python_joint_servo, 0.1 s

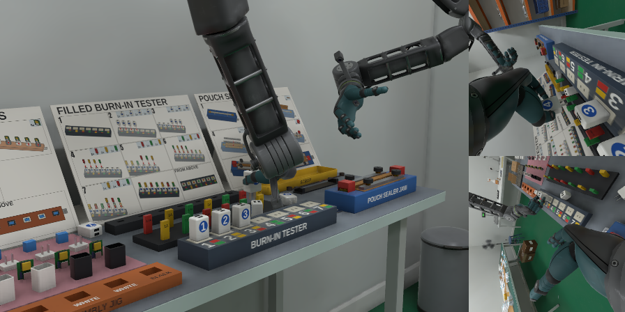R joints -53 16 -16 126 63 -88 18, -13 -20 257, -84 54 2, 38 62 -68, 96, tips 15 -12 123, 21 106 124, 4 106 125, -13 107 122. L joints -1 73 -97 101 45 54 -102, 118 258 128, 87 -29 -40, 31 95 0, 14, tips 15 -27 124, 15 -68 125, 7 -44 63, -10 -43 56. Torso joints 595. Base. Camera -470 1259 391, 53 -83 -18, -84 -54 0
right.servo_j([-0.917, 0.275, -0.279, 2.194, 1.092, -1.532, 0.317])
right.gripper.move(0.096)
right.move_thumb(0.015, -0.012, 0.123)
right.move_index(0.021, 0.106, 0.124)
right.move_middle(0.004, 0.106, 0.125)
right.move_ring(-0.013, 0.107, 0.122)
left.servo_j([-0.009, 1.267, -1.697, 1.756, 0.788, 0.943, -1.775])
left.gripper.move(0.014)
left.move_thumb(0.015, -0.027, 0.124)
left.move_index(0.015, -0.068, 0.125)
left.move_middle(0.007, -0.044, 0.063)
left.move_ring(-0.010, -0.043, 0.056)
torso.move(0.595)
base.move(0.000, 0.000, 0.000)

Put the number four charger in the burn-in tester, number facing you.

left.servo_j([-0.088, 1.177, -1.673, 1.701, 0.915, 1.006, -1.871])
left.gripper.move(0.000)
left.move_thumb(0.020, -0.068, 0.104)
left.move_index(0.023, -0.026, 0.103)
left.move_middle(0.007, -0.044, 0.064)
